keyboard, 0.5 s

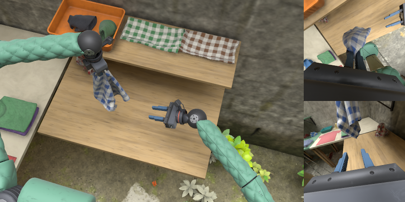R 14 1454 700, -91 30 28, 30 2 95, 40. L -207 1203 762, 2 100 5, 57 3 -82, 8. Base. Camera 1705, 0 89 46, 100 -1 0

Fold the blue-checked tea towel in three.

R> a6 r4 s3 i2 q2 j3 L> r87 s4 k3 e5 j1 x1
